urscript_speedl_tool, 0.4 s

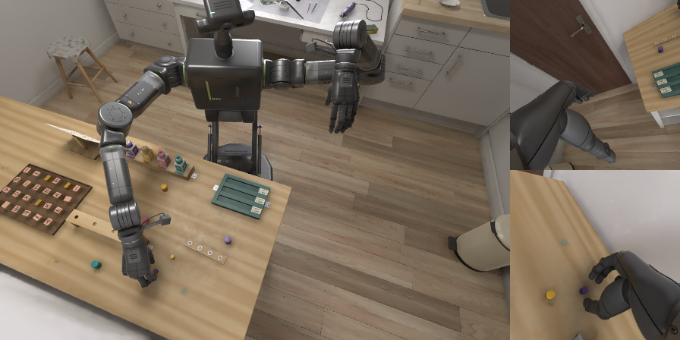R -309 864 181, 0 100 0, 17 0 -99, 33, tips 15 23 124, 24 71 125, 7 71 125, -10 41 66, -22 39 60. L 249 566 577, 0 100 0, 1 0 100, 96, tips 15 12 123, 21 -106 124, 4 -106 125, -13 -107 122, -28 -104 102. Base. Camera 901, 2 84 55, 100 -2 0

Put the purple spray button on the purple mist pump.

speedl(in_tool([0.001, 0.000, 0.008, 0.01, 0.00, 0.00]), a=5) # right
rq_move(172) # right
set_thumb([0.000, 0.006, 0.000]) # right
set_index([0.000, -0.006, 0.000]) # right
set_middle([0.000, -0.005, 0.000]) # right
set_ring([0.000, 0.000, 0.000]) # right
set_little([0.000, 0.000, 0.000]) # right
speedl(in_tool([0.000, 0.000, 0.000, 0.00, 0.00, 0.00]), a=5) # left
rq_move(0) # left
set_thumb([0.000, 0.000, 0.000]) # left
set_index([0.000, 0.000, 0.000]) # left
set_middle([0.000, 0.000, 0.000]) # left
set_ring([0.000, 0.000, 0.000]) # left
set_little([0.000, 0.000, 0.000]) # left
set_base([0.000, 0.000, 0.000])
